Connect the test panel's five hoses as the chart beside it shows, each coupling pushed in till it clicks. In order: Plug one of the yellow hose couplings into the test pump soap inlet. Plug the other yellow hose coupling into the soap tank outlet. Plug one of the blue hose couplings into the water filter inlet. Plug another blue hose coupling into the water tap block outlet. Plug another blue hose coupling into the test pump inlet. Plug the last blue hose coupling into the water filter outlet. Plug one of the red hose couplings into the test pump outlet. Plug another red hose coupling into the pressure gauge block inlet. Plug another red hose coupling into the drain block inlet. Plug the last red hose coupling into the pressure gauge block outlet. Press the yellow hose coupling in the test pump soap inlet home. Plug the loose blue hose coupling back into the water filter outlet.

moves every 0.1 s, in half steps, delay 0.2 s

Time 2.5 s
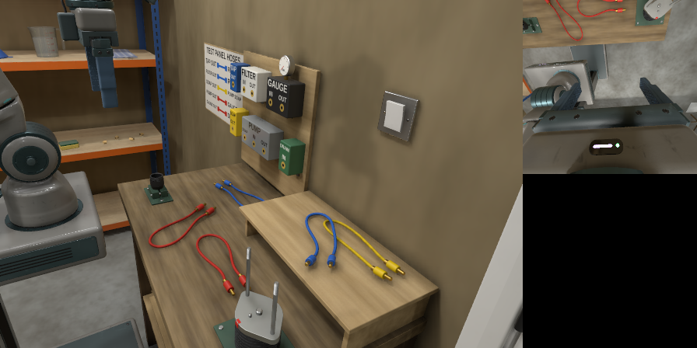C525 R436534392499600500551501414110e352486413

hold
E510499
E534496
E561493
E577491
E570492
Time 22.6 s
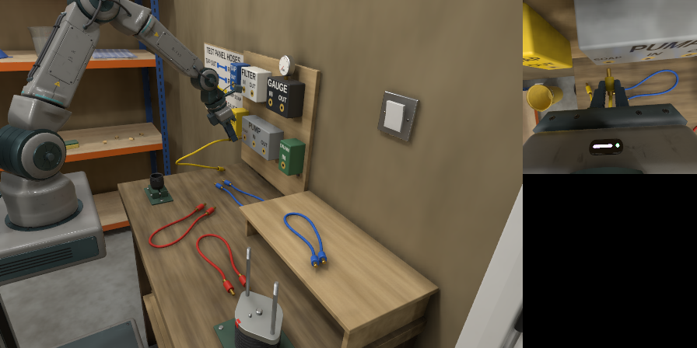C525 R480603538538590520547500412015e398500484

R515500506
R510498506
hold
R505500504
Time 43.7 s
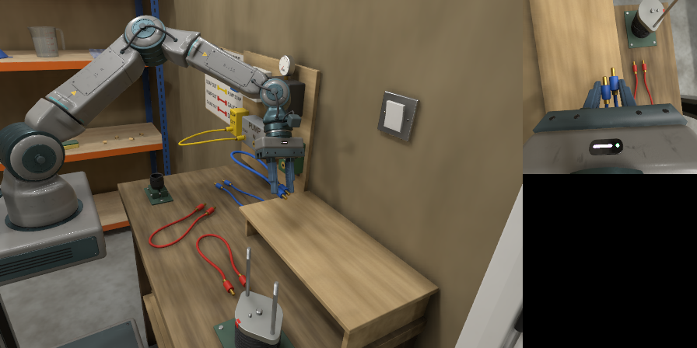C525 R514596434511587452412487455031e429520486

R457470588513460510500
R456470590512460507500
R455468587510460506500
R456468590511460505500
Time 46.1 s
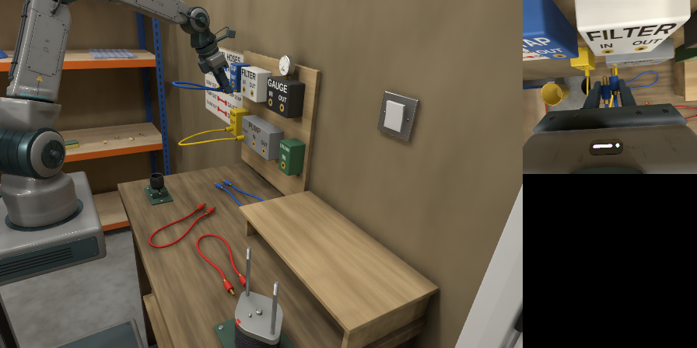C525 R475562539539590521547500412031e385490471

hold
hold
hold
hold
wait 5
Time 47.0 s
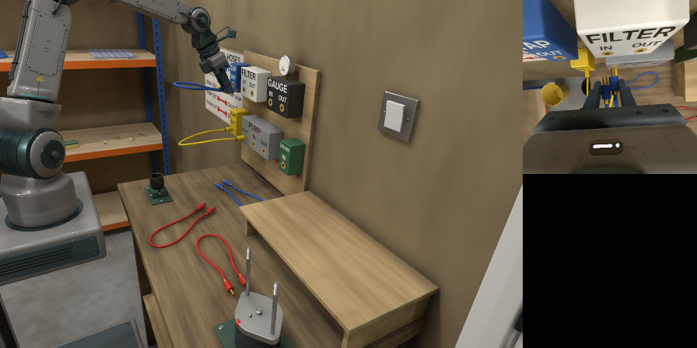C525 R475562539539590521547500412031e385490472

hold
hold
hold
hold
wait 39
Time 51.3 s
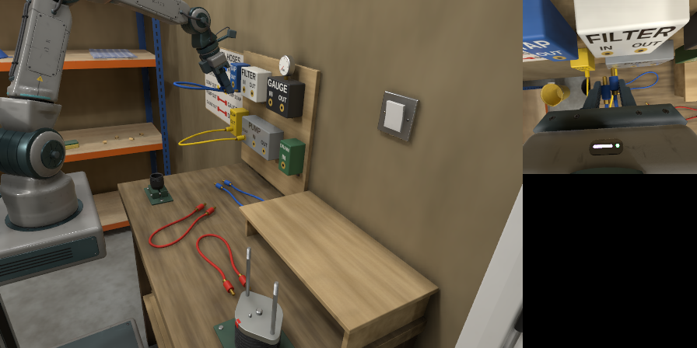C525 R475562539539590521547500412031e385490472

hold
R492500473500498500500
R485500442
R498500417500492500500
R522506412500486500500
R544512410499480502500
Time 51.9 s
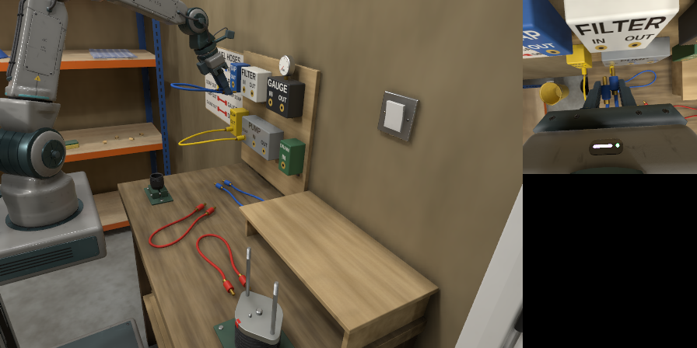C525 R473562533539589522548500412031e384488466

R557512411501476503500
R562514409502476501500
R564514410503476499500
R563512412501474498500e540508497
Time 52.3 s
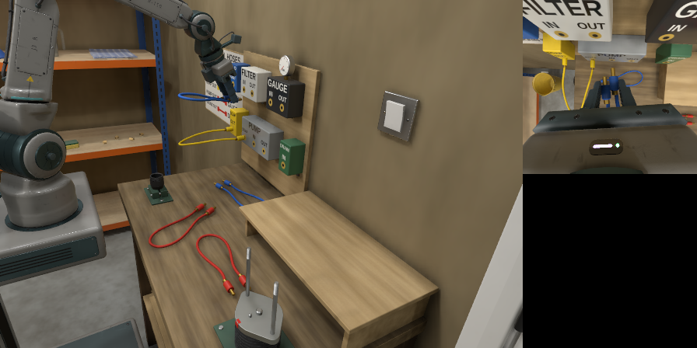C525 R481564513535590528560501420031e387485456

R563512412501474498500e545510501
R562512413503474499500
R564514410503474497500
R564514410503474497500
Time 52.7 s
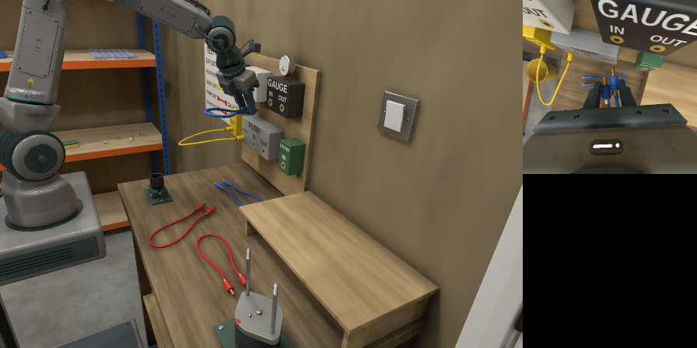C525 R494567494529589535574502433031e396487454

R563512412504476495500
R563512412504476495500
R561514411504476495500
R562524415506478496500
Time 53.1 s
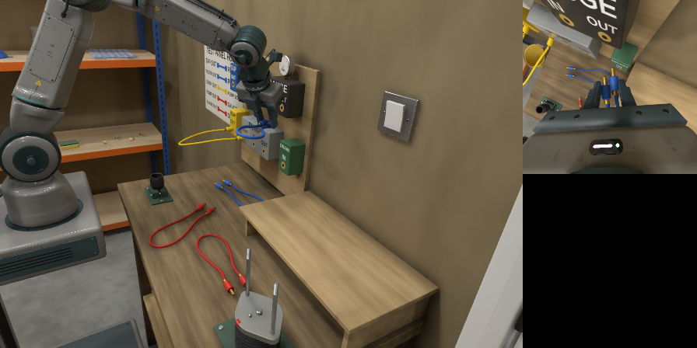C525 R508570474524587543586502448031e410491452

R559534423506478496500e581550471
R551550435504482495500e574552474
R542566451504486495500
R530576469503492497500
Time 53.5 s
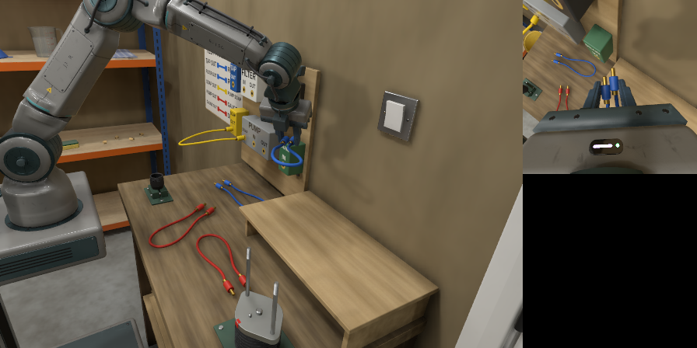C525 R521575456518585550594502465031e428501445

R521582487501496498500
R512586498
R507586503
R507580503e528532505
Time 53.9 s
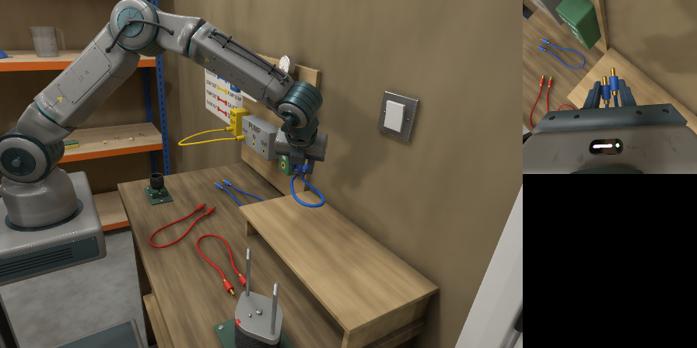C525 R528591448515583554596500472031e440511441

R505570504e526532506
R503558503
R502546501
R501538498
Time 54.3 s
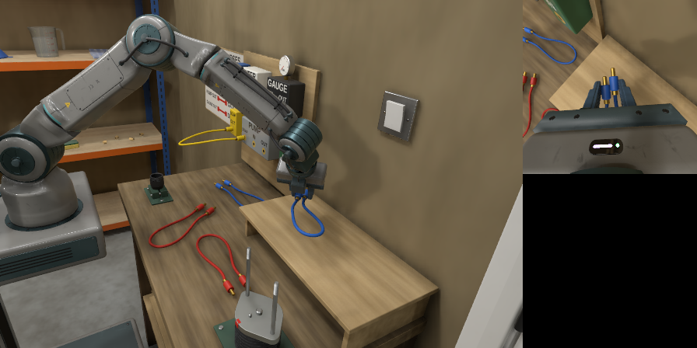C525 R530609449516583553596500472031e447518441

R500532500500500500524
R500518500
R500506500
hold
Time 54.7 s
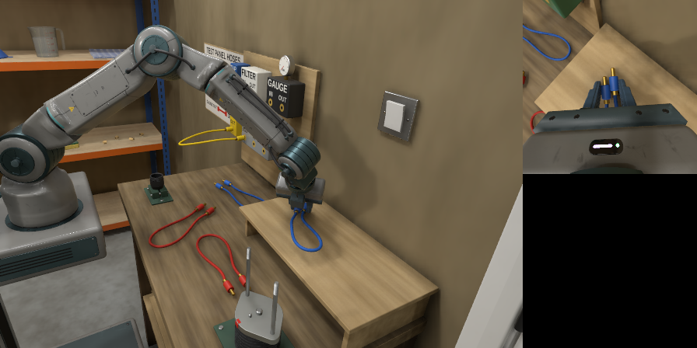C525 R530618449516583553596500472037e450522441

hold
hold
hold
R499478493503500499494
R499458482503500499477
